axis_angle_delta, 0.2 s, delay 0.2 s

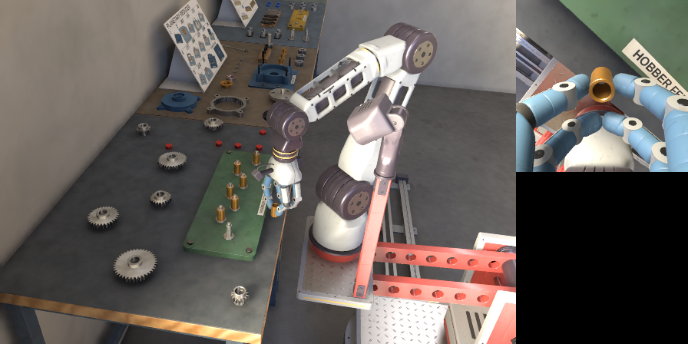R 487 143 47, 0 0 -100, 69 -73 0, 16, tips 19 -16 146, 18 16 147, -18 7 144, -18 -8 144. Base. Camera 403 1161 826, 12 -82 -55, -99 -17 3

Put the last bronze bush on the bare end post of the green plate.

position: 1.9 2.0 2.6; rotation: 0.00 0.00 1.00 31.9; gripper: 0.1; thumb: 0.0 0.9 -0.3; index: 0.0 -1.4 -0.5; middle: 0.0 -0.4 -0.1; ring: 0.0 0.5 -0.2
base: 0.0 0.0 0.0
